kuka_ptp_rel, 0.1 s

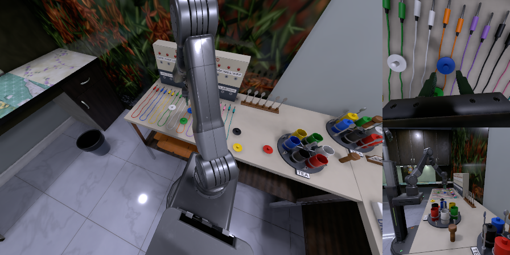R joints -39 44 90 0 45 21, 480 257 79, 0 0 -100, 31 -95 0, 42. Torso joints 469. Base. Camera -102 28 699, 53 21 -82, 37 -93 0

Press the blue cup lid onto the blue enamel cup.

; hold
